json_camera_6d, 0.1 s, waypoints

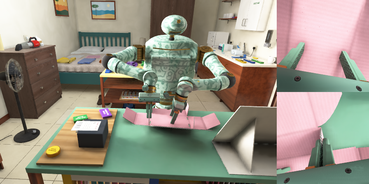R 56 125 907, -3 98 -19, -100 -1 10, 3. L 194 149 997, -26 88 39, 14 -37 92, 76. Base. Camera 1325, 1 -93 -37
{"right": {"position": [0.056, 0.125, 0.907], "rotation": [-0.091, -0.192, -0.977, -0.995, -0.015, 0.095], "gripper": 0.003}, "left": {"position": [0.194, 0.149, 0.997], "rotation": [-0.957, -0.290, 0.026, 0.136, -0.367, 0.920], "gripper": 0.076}, "base": [0.000, 0.000, 0.000]}

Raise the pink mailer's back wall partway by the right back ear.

{"right": {"position": [0.060, 0.114, 0.946], "rotation": [-0.084, -0.285, -0.955, -0.996, -0.016, 0.093], "gripper": 0.005}, "left": {"position": [0.195, 0.158, 1.001], "rotation": [-0.962, -0.274, 0.016, 0.120, -0.369, 0.921], "gripper": 0.077}, "base": [0.000, 0.001, -0.001]}
